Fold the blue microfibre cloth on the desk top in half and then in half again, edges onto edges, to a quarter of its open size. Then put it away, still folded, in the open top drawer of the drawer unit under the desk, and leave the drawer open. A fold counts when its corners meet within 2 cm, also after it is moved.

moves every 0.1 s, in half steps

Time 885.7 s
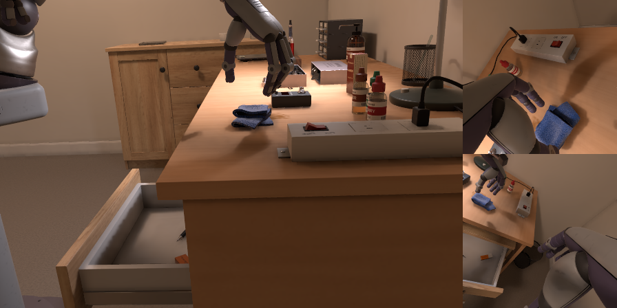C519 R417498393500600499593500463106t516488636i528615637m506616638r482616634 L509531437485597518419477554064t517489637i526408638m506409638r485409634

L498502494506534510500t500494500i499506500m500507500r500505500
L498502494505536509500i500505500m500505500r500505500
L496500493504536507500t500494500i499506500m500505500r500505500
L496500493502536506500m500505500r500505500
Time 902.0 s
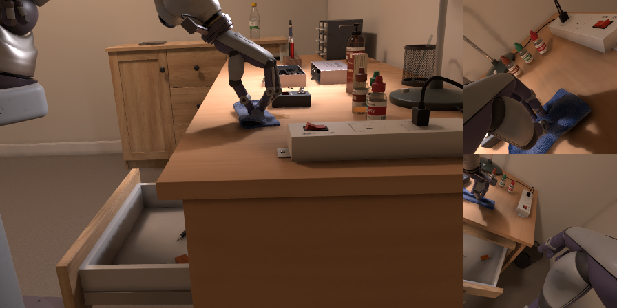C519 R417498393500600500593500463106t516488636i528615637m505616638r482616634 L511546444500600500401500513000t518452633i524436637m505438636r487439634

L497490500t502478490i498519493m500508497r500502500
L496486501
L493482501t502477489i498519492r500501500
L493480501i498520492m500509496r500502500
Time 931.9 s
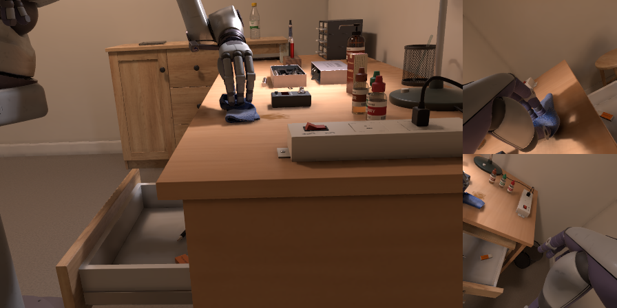C519 R417498393500600500593500463106t516488636i528615637m505616638r482616634 L501545462505591459488541590013t517462636i524432636m506432637r487433634

L501502504t500514500i501491499m500490499r499493500
L500502506t500513500i500496501m500496500
L500502506t500520500i501493501m500493500r499490500
L498502504503500500500i500497502m500497501r499494500
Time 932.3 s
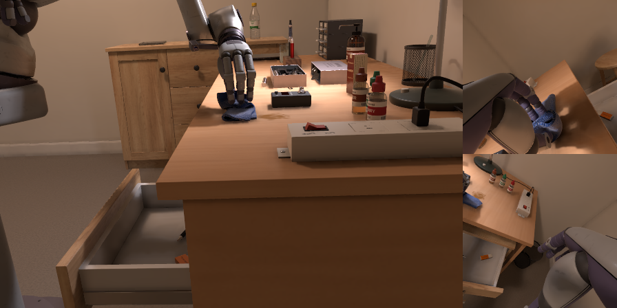C519 R417498393500600500593500463106t516488636i528615637m506616638r482616634 L501544463505591460488541591030t517471635i525425637m506425637r486425634

L501492502510500502500t500519501i500495501m500495501r499494500
L500482497518500503500t500518501i500496500m500495500r500495500
L501472492527500504500t500514501i500496500m500496500
L501466483532502504500t500505501
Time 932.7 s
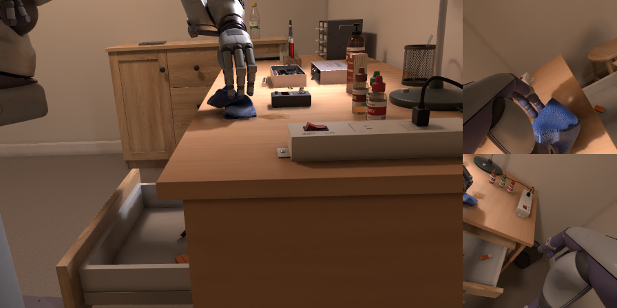C519 R417498393500600500593500463106t516488636i528615637m505616638r482616634 L501540463503597474487526596053t517489636i525420638m505420638r486419634

L504466471535502504500t500491501i500504500m500503500r500504500
L506472458534500503500t501475498i499511498m500507499r501507500
L508480457527498501500t500493500i500499500m500499500r500499500
L506488464520498502500t500498500
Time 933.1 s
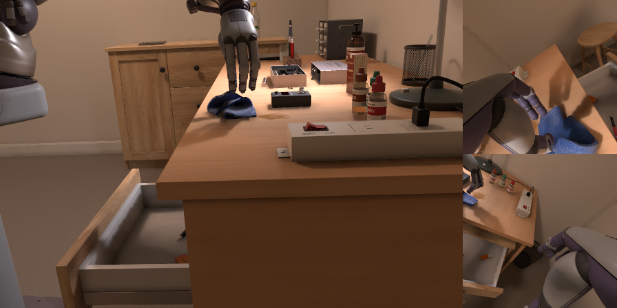C519 R417498393500600499593500463106t516488636i528615637m506616638r482616634 L502535455501600498487503599035t517475636i525424637m506422637r486422634

L503494479
hold
hold
L500500500
R501500502
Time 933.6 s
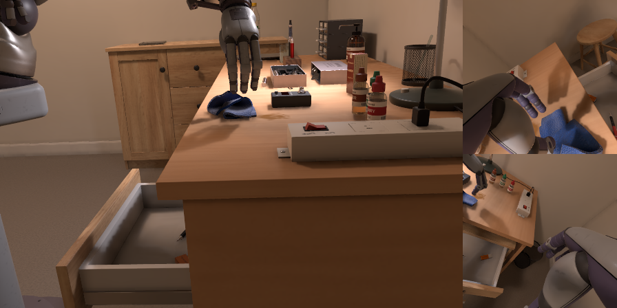C519 R417498393500600500593500463106t516488636i528615637m506616638r482616634 L502535454500600500487500599042t517478637i525420638m506419638r485418634

R510504502499492496500
R519508504498486491500
R528510508497480487500
R533510511496474485500
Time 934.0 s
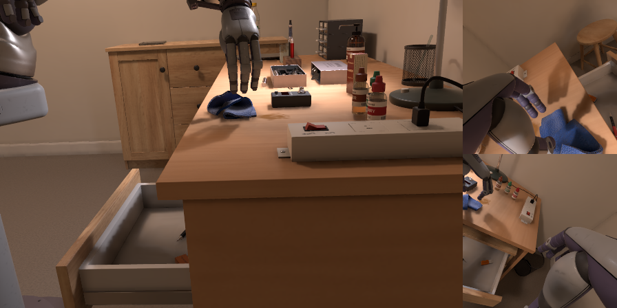C519 R421500394506600498596494472106t516488636i528615637m505616638r482616634 L503535454500600500487500599042t517478637i525420638m506419638r485418634

R532508510498476486500
R523508509499482490500
R514506507501488492500
R505506503500494494500
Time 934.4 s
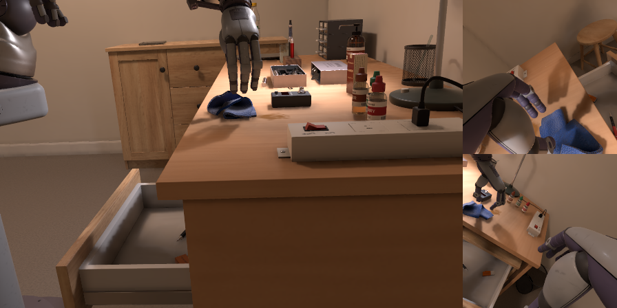C519 R427501397513599498598487487106t516488636i528615637m506616638r482616634 L503535454500600500487500599042t517478637i525420638m505419638r485418634

hold
hold
hold
hold
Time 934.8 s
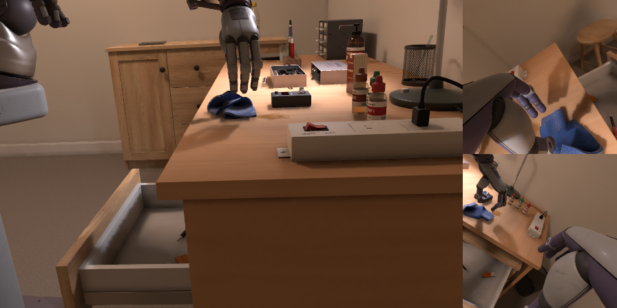C519 R427502397514599498598486487106t516488636i528615637m506616638r482616634 L503535454500600500487500599042t517478637i525420638m505419638r485418634

R500500500500500500500 L500500484503510500500t500495500i500505500m500505500r500505500
R500500500 L498502473506518500500t500492500i499508500m500507500r501508500
L499508477508516501500t500499500i500502500m500501500r501506500
L501514489511508501500t500493499i500504499m500501500r500505500
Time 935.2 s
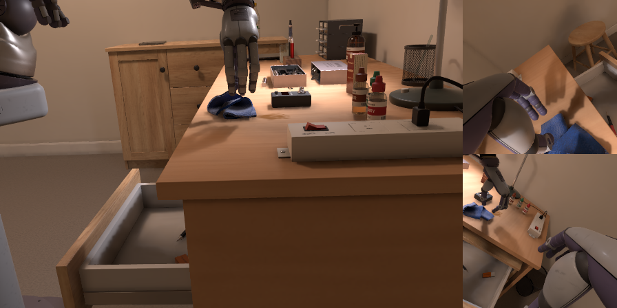C519 R427502397514599498598486487106t516488636i528615637m505616638r482616634 L502535450500600504496496600031t517472637i525426638m506424638r486425634

L499524493511502501500t499500500i500502500m500502500
L499532496510500499500t500494500i499508500m500509500r500505500
L500532500506500500500t500493500r500503500
L500528500503500500500t501492499i500503499m500502499r500503500
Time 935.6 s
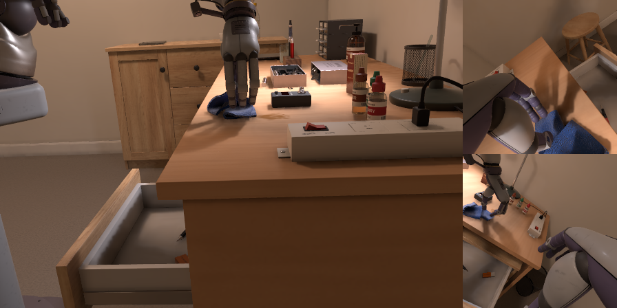C519 R427502397514599498598486487106t516488636i528615637m505616638r482616634 L502541449500599511497489599021t517468636i524431638m506430638r486430634

L500526500t500501500i500501500m500501500r500502500
L500518500t500501500r500503500
L501508504497500500500t501490497i499508498m500505499r500505500
L500504506496500501500t502476492i499514495m500508497
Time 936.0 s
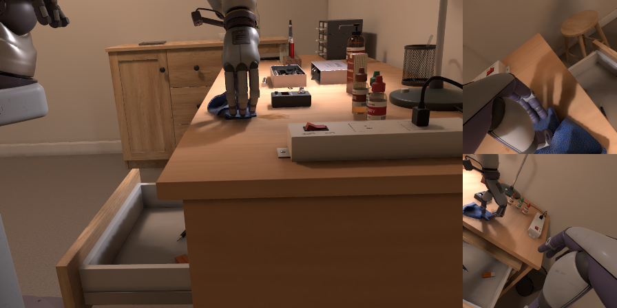C519 R427502397514599498598486487106t516488636i528615637m506616638r482616634 L502545449500599510498490599015t517464636i524434637m506432637r487433634

L499502508497500500500t502481494i499511496m500506498r500503500
L499502508496500498500t500493498i500504499m500502499r500502500
L499500508t500503501i500498501m500497501r500499500
L501500507497500500500t499510503i501494502m500494502r500495500
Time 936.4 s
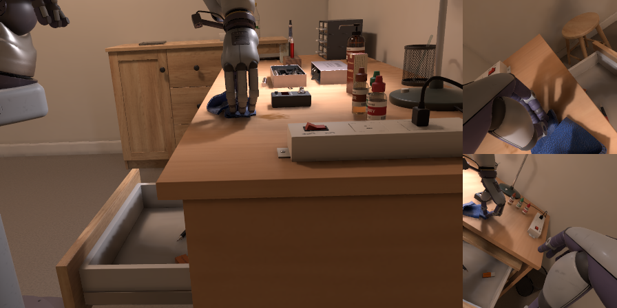C519 R427502397514599498598486487106t516488636i528615637m506616638r482616634 L502546451500600508498492600000t517452632i523440636m506436635r487436634

L500500506t499520504i501485502m500488502r499491500
L500500506498500501500t499513504i501491502m500495502r499494500
L501500507498500501500t500513502i501487501m500491501r499492500
L501502507497500500500t500504501i501493501m500495501r500497500
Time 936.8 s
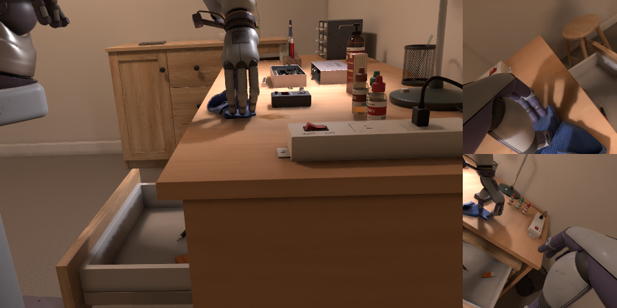C519 R427502397514599498598486487106t516488636i528615637m506616638r482616634 L502545452500600506498494600024t516468637i524428638m506427638r486427634

L499502508t500508500i501487500m500490500r499493500
L499502508t500503500i501493500m500495500r500498500
L500502506t500509500i501489500m500491500r499494500
L500502506498500501500t500506500i501494500r500497500
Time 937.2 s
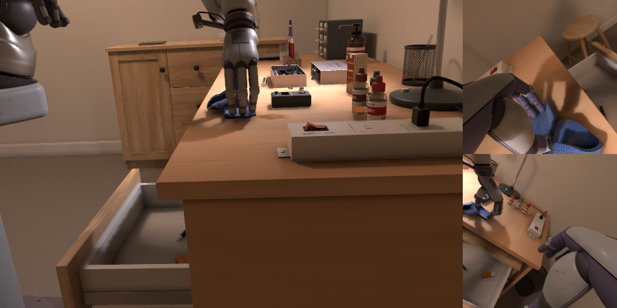C519 R427502397514599498598486487106t516488636i528615637m506616638r482616634 L502545454500600505498495600039t516474637i525418638m506420637r486422634

L500502506t500513500i501489500m500489500r499492500
L500502506t500509500i501494500m500493500r500496500
L500500506t500513499i501490500m500489500r499492500
L501500507499500498500
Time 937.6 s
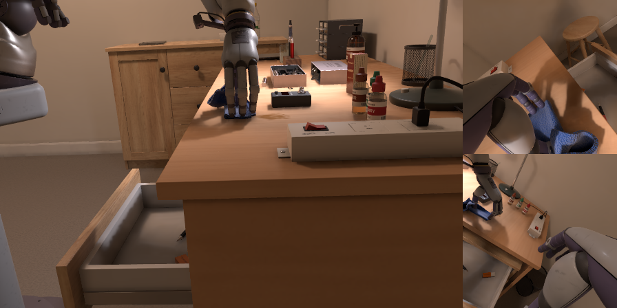C519 R427502397514599498598486487106t516488636i528615637m506616638r482616634 L502545455500600504498496600061t516486637i526409638m506410637r485415634

L501502507t501512499i501491500m500489500r499492500
L501502507t500504500i500495500m500495500r499493500
L500500506t500502501m500499500r499494500
L498500507t500502501i500497500m500500501r499493500
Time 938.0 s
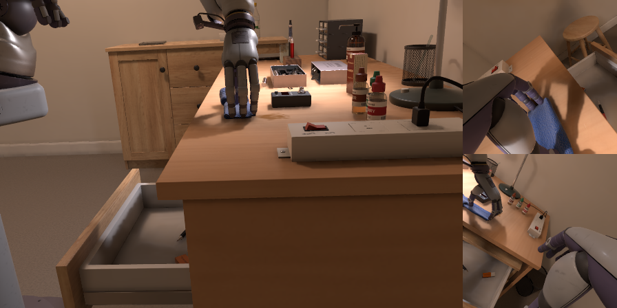C519 R427502397514599498598486487106t516488636i528615637m505616638r482616634 L502546457500600504498496600077t516495636i527401638m506401637r484406634

L498500507498500501500t500501501i500498500
L501500507t500502500m500498500r500496500
L502500506t500503500i500498500m500498500r500496500
L500500506i500499500m500497500
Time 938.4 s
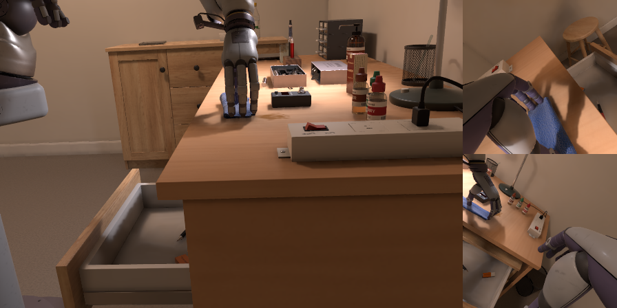C519 R427502397514599498598486487106t516488636i528615637m505616638r482616634 L502546458500600503498497600081t516496637i527399638m505400638r484400634

L500500506t500505500i500497500m500496500r500495500
L501500507t500503500i500499500m500498500r500498500
L501502507t500506500i500496500m500495500r500495500
L501500507t500502500i500498500m500498500r500498500
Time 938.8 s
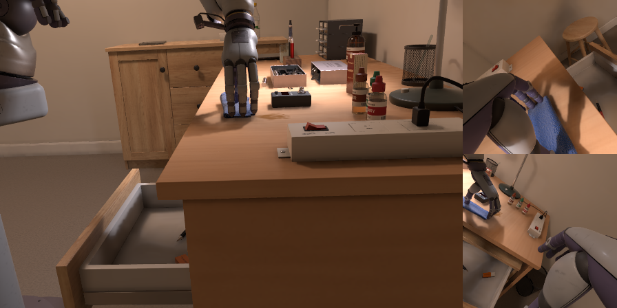C519 R427502397514599498598486487106t516488636i528615637m506616638r482616634 L502546460500600503498497600089t516501637i527396638m506396638r483396634

L500500506t500506500i501494500m500494500r499494500
L500500506t500502500i500497500m500497500r500497500
L501500507t500506500i501494500m500493500r499494500
L499500508t500503500i500497500m500497500r500497500
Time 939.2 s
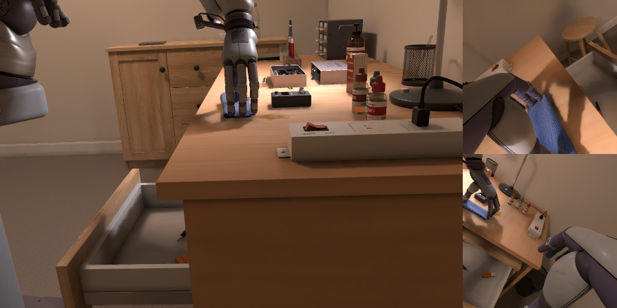C519 R427502397514599498598486487106t516488636i528615637m506616638r482616634 L502546461500600503498497600099t516506637i528390638m506390638r483390634

L500500506t500506499i501495500m500494500r499494500
L500500506i500496499
Li500496499
Li500499500
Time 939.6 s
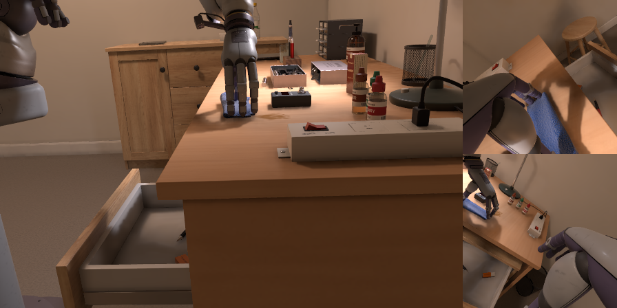C519 R427502397514599498598486487106t516488636i528615637m505616638r482616634 L502546462500600503498497600106t516511636i528385637m505385638r482384634

hold
hold
L500498503492500499500t500496501i500503501m500501500r500505500
L499494508484500500500t501485503i499509502m500504500r501506500
L499494511486500499500t501471504i499518504m500511500r501506500
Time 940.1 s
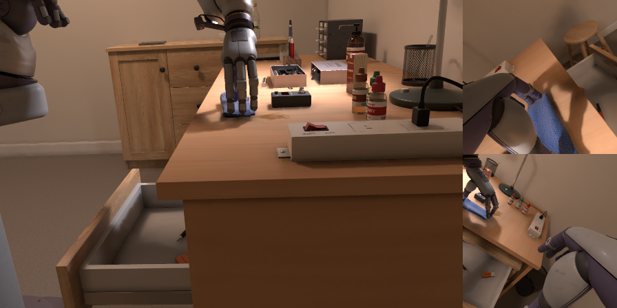C519 R427502397514599498598486487106t516488636i528615637m505616638r482616634 L502545463500600497498503600104t516507637i528388638m506386638r483388634

L501496507492500499500t501463502i498522503m500514500r500505499
L501498507t501470500i499518501m500512500r500505500
L501502507t501480498i499512500m500508500r500505500
L500504506503500500500t502478491i498525493m500526497r501507500
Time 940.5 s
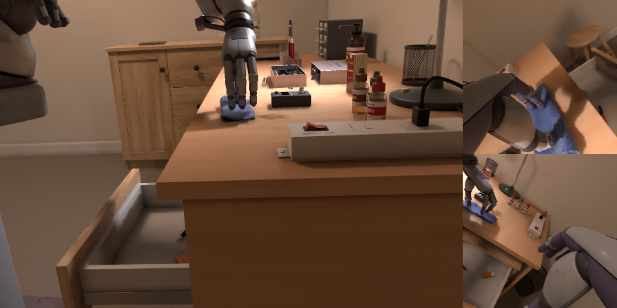C519 R427502397514599498598486487106t516488636i528615637m505616638r482616634 L502544464500600493497507600048t518470639i526411641m506401638r483394634

L500504506508500501500t501484492i499517496m500522498r501509500
L500504503510500499500t500499497i500506497m500511499r500505500
L502504499510500499500t498527504i502482501m500487501r500499500
L501504486t498542505i503472502m500479502r500495500
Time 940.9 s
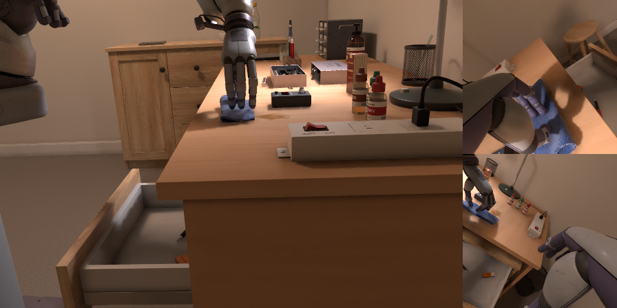C519 R427502397514599498598486487106t516488636i528615637m506616638r482616634 L502545465500600500498500600029t518464634i525422637m505417637r484401634

L503502469503500500500t499535503i502475501m500480501
L504500452t499526499i502481499m500485500
L506502442t500516498i501488498m500489499
L507502440t500504499m500493499
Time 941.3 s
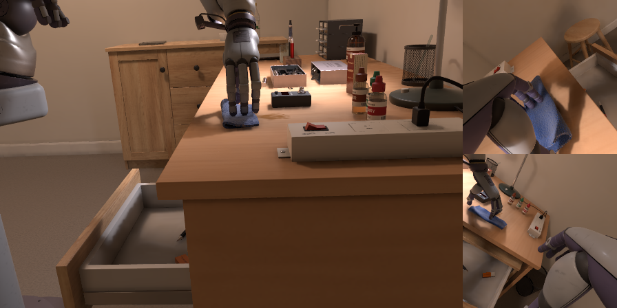C519 R427502397514599498598486487106t516488636i528615637m505616638r482616634 L503545456500600501498499600092t516503636i527395638m505395638r484397634

L506500442t500498500
L506500451t500495501m500499500
L503500463t500495501i500505501m500502501r500502500
L503492479t500495500i499508501m500506501r500503500
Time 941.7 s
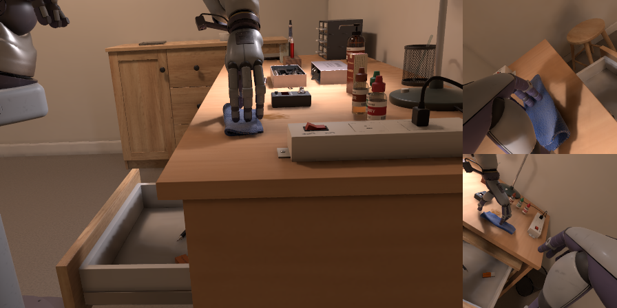C519 R427502397514599498598486487106t516488636i528615637m506616638r482616634 L504545445500600501498499600091t516500637i528393637m505393637r484397634

L500484494t500495500i499509501r500504500
L500476503t500496500i499507500m500505500r500504500
L500472506t500495500i499506500m500505500r500504500
L500470516i500505500m500505500r500505500
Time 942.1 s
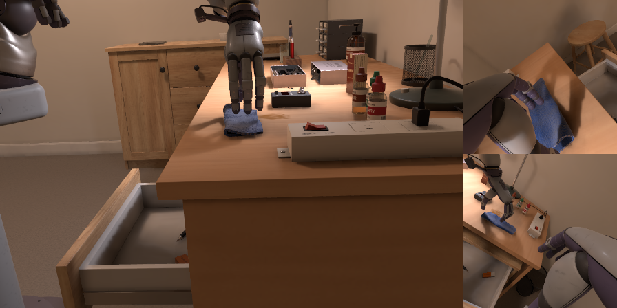C519 R427502397514599498598486487106t516488636i528615637m506616638r482616634 L504541445500600501498499600077t517495637i527403638m505399638r484402634

L501470526t500496500i499506500m500505500r500504500
L500474528498500501500t500496500i500505500m500505500r500505500
L499482527t500496500m500505500
L500490516m500505500r500503500
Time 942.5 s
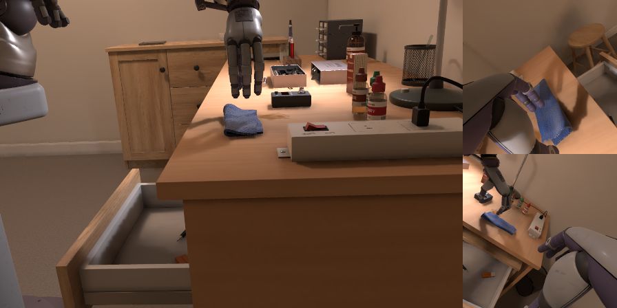C519 R427502397514599498598486487106t516488636i528615637m506616638r482616634 L504535451500600500498500600066t517490637i526409638m505406638r484407634

Lt500493500i500505500m500502500
L500500500500500500500t500499500i500501500m500502500
hold
L502500499500498500500t500502500m500502500
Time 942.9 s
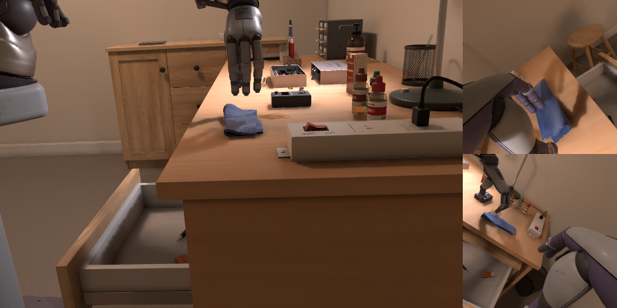C519 R427502397514599498598486487106t516488636i528615637m506616638r482616634 L504535451500600500498500600060t517487637i526411638m506409638r485409634

L507500489500490500500
L512500477500482500500i500501500r500502500
L517500467500474500500t500495500i500503500m500501500
L519502460500466500500t500498500i500502500m500502500
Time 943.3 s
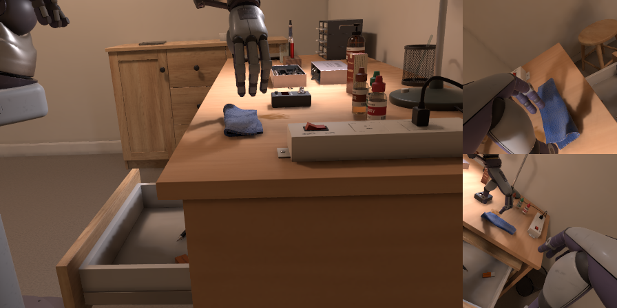C519 R427502397514599498598486487106t516488636i528615637m506616638r482616634 L507535447499600500485500599060t517487637i526411638m506410638r485410634

L519502460500464500500t500495500i500503500r500502500
L519500463500464500500t500490499i500506500m500505499r500502500
L517500467498462501500t500498500i500501500m500501500
L515500471498464501500t500494499i500504499m500503499r500502500
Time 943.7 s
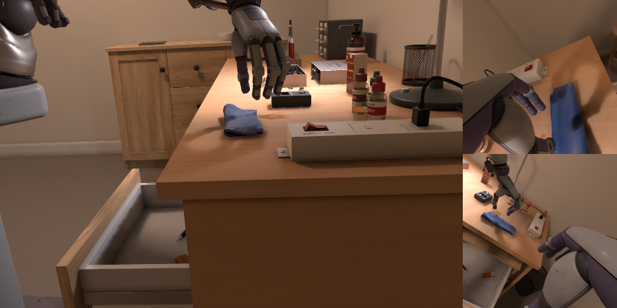C519 R427502397514599498598486487106t516488636i528615637m506616638r482616634 L511535439498600500458500591048t517479637i525416638m505414638r485412634

L514500473498464501500t500504500i500499500m500501500
L511502475500462503500t500502500m500502500r500502500
L508502478501462502500i500499501r500502500
L507500481501464502500t500500501i500501500m500502500r500502500
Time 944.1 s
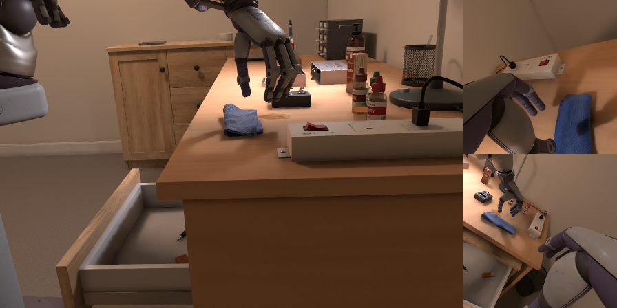C519 R427502397514599498598486487106t516488636i528615637m505616638r482616634 L513536433497600499434499575049t516481637i526415638m506415638r485414634

L506500485501462502500t500496500i500502500m500501500
L504502489501464502500t500498500i500502500m500502500r500502500
L501502489501464502500t500496499i500503500
L499502493500464500500t500492499i500506500m500503500r500503500
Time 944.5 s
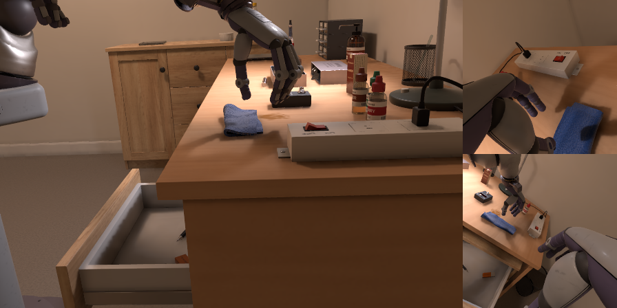C519 R427502397514599498598486487106t516488636i528615637m506616638r482616634 L514536431495600498415497553045t517478637i525418638m506417638r485416634

L495502497502464499500t500499500i500501500m500500501
L494504500503464500500t500496500i500503500m500502500
L490504501503464500500t500504501i500499500m500501500
L487506506503464500500i500499500
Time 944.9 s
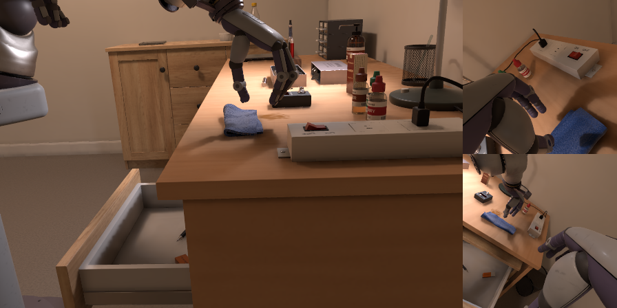C519 R427502397514599498598486487106t516488636i528615637m506616638r482616634 L512537430496600498404496527038t517474636i525421638m505419638r485418634

L484504509504464499500
L485504510506468498500
L490502506504480499500
hold
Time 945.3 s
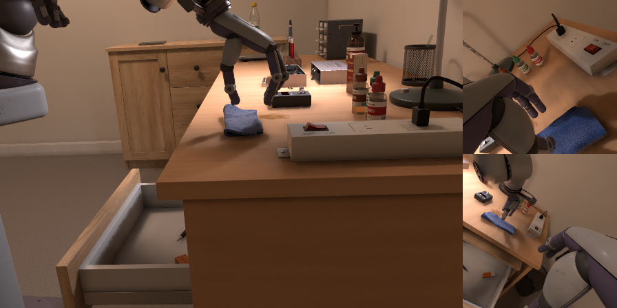C519 R427502397514599498598486487106t516488636i528615637m505616638r482616634 L509538432497600500400497505042t517478637i525419638m505419638r485418634

hold
hold
L500516497500502497500
L500532494499500493500
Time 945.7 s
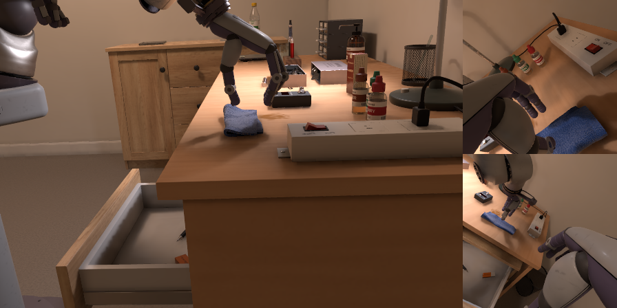C519 R427502397514599498598486487106t516488636i528615637m506616638r482616634 L509539432498600500400498505042t517478637i525419638m506419638r485418634

L500534497
L499528498
L500518500
L500512500t500497500i500503500m500503500r500503500
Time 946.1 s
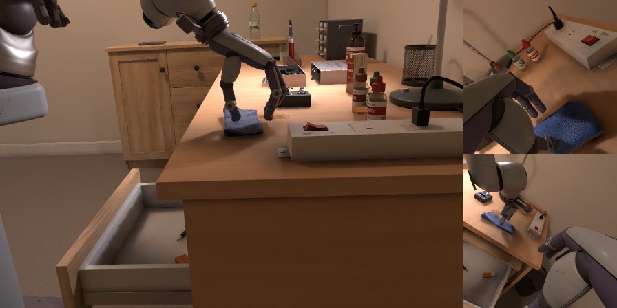C519 R427502397514599498598486487106t516488636i528615637m505616638r482616634 L509545432500600500400500504042t517478637i525419638m506419638r485418634

Lt500494499m500502500r501506500
L497502500t500497500i500502500m500502500r500503500
L496500501t500496500i500502500m500501500r500505500
L496500501t501488497i499508498m500504499r500504500
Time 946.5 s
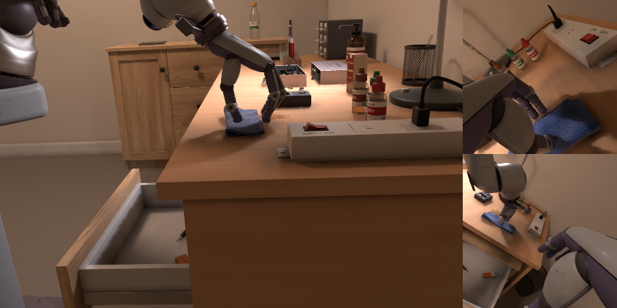C519 R427502397514599498598486487106t516488636i528615637m505616638r482616634 L509546432500600500400500504035t517473637i525422638m505422638r486423634

L494500500t500497500i500505500m500505500
L494500500t500497500i500504500r500504500
L496500501i500502501m500504501
L496500501t500498500i500504500m500505500r500505500
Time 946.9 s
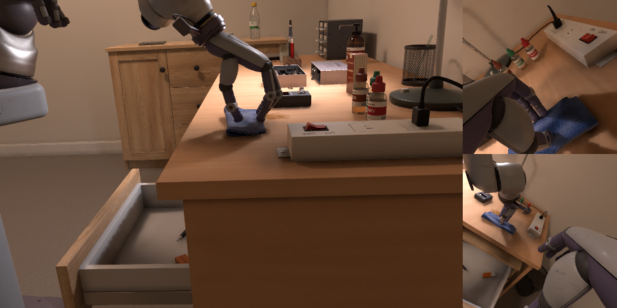C519 R427502397514599498598486487106t516488636i528615637m505616638r482616634 L508546432500600500400500504024t517468636i524428638m505427638r486428634

L494500500t500498500i500504500m500505500
L494500500t499497501i500505500m500505500r500505500
L496500501i500504500m500505500
L496502501t500497500i500504500m500505500r500505500
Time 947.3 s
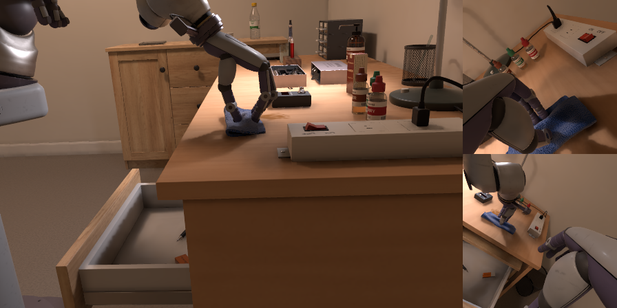C519 R427502397514599498598486487106t516488636i528615637m505616638r482616634 L507546432500600500400500504015t517465637i524434638m505433638r487434634

L494502500t500495500i500504500m500505500
Lt501490497i500505499m500502499r500505500
L496500501t502478492i499511496m500506497r500504500
L496500501t504468485i499518492m500509495r500504500
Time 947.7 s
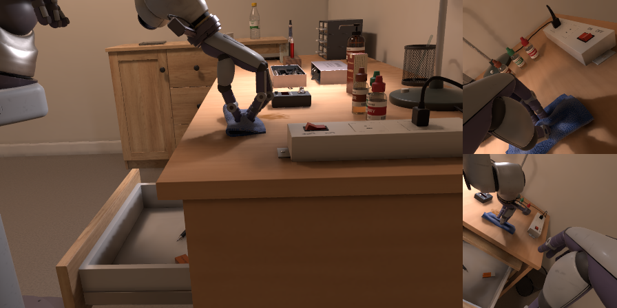C519 R427502397514599498598486487106t516488636i528615637m505616638r482616634 L506546432500600500400500504003t517457635i523438637m505438637r487439634

L497498500m500509496
L499496498
L500488500
L501480502501498502500i499517493r500501500
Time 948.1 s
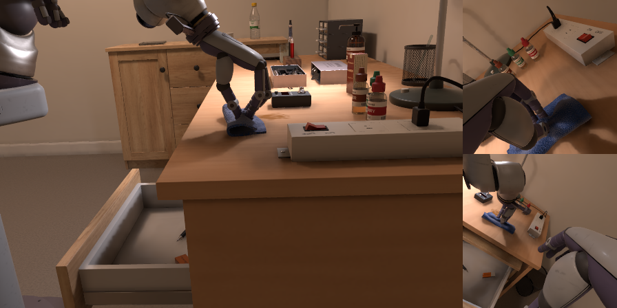C519 R427502397514599498598486487106t516488636i528615637m506616638r482616634 L505545432500600500400500504000t517455635i523438637m505439636r488441634

L507482505501488504500m500508497
L511490507499480508500t504472487i499518493
L508504506501484510500r500501500
L504512505501488507500m500508496
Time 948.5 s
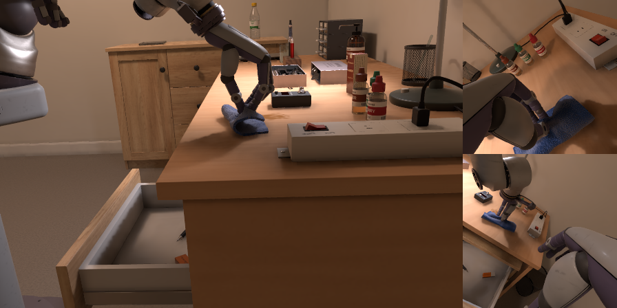C519 R427502397514599498598486487106t516488636i528615637m506616638r482616634 L507543433494600500400494494000t517456635i523439638m505440637r488442634

L503510503t504471486i498519492m500509496r500502500
hold
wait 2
Lt504470486
L500502500
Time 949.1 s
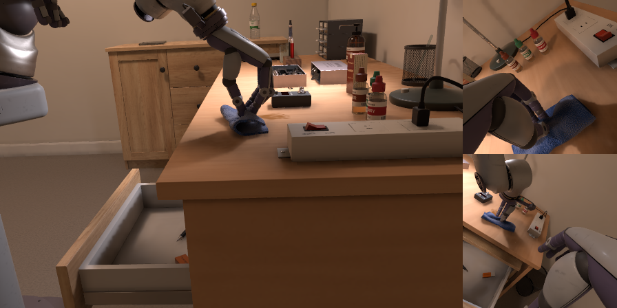C519 R427502397514599498598486487106t516488636i528615637m506616638r482616634 L507544433493600500401493491000t517456635i523439638m506440637r488444634

L502504499
L502506499t503473488i499517493m500508496r500499500
L503504500500500497500t502487494i499509496m500502498r500495500
L506502500499500496500t500502500i500499499m500496500r499493499
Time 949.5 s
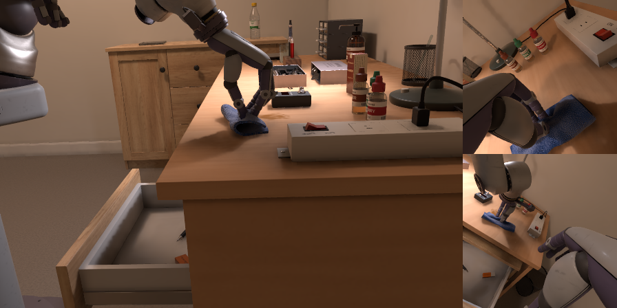C519 R427502397514599498598486487106t516488636i528615637m506616638r482616634 L508545433494600500401494491001t517456636i523438638m506439637r488441634

L506500500499500496500t500511501i501492500m500491500r499487500
L506500500500500494500t500509502i500495501m500494501r499493500
L506500500t500513501i501491500m500491500r499491500
L506500500500500497500t500505500i500497500m500497500r500497500
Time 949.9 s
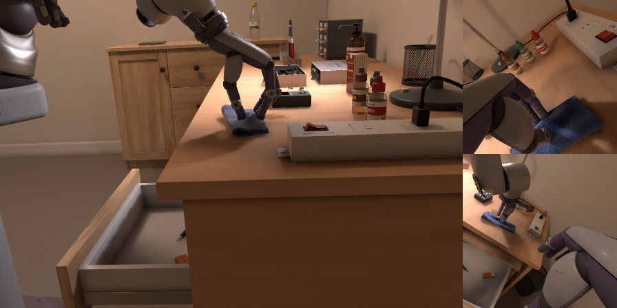C519 R427502397514599498598486487106t516488636i528615637m505616638r482616634 L509545433497600500400497491021t517467637i524430638m505429638r487430634

L506498500500500494500t500508500i501493500m500493500r499492500
L506498500t500502500i500498500m500498500r500497500
L506500500t500507500i501493500m500493500r499493500
L506496500500500503500
